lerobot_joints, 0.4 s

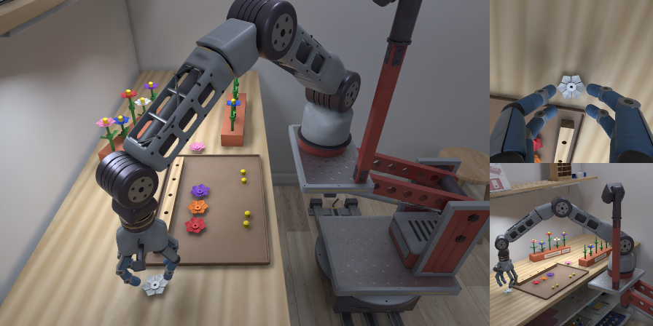R joints -48 50 74 0 57 36, 763 504 54, 0 -1 -100, 98 21 0, 46, tips 18 -30 147, 18 31 147, -18 31 147, -18 -31 147. Torso joints 358. Base. Camera 576 927 658, -1 -80 -60, -100 1 1
{"j1.pos": -47.6, "j2.pos": 49.9, "j3.pos": 73.7, "j4.pos": -0.4, "j5.pos": 56.6, "j6.pos": 35.6, "grip.pos": 36, "thumb_x.pos": 18.3, "thumb_y.pos": -30.4, "thumb_z.pos": 147.0, "index_x.pos": 18.4, "index_y.pos": 31.2, "index_z.pos": 146.8, "middle_x.pos": -18.4, "middle_y.pos": 30.8, "middle_z.pos": 146.7, "ring_x.pos": -18.4, "ring_y.pos": -31.1, "ring_z.pos": 146.6, "t1.pos": 357.5, "forward.pos": 0.0, "left.pos": 0.0, "turn_left.pos": 0.0}

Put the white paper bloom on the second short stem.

{"j1.pos": -47.7, "j2.pos": 50.6, "j3.pos": 73.4, "j4.pos": -0.4, "j5.pos": 56.0, "j6.pos": 35.7, "grip.pos": 36, "thumb_x.pos": 18.3, "thumb_y.pos": -30.4, "thumb_z.pos": 146.7, "index_x.pos": 18.4, "index_y.pos": 30.6, "index_z.pos": 146.8, "middle_x.pos": -18.4, "middle_y.pos": 30.4, "middle_z.pos": 146.5, "ring_x.pos": -18.4, "ring_y.pos": -31.3, "ring_z.pos": 146.6, "t1.pos": 357.6, "forward.pos": 0.0, "left.pos": 0.1, "turn_left.pos": 0.0}
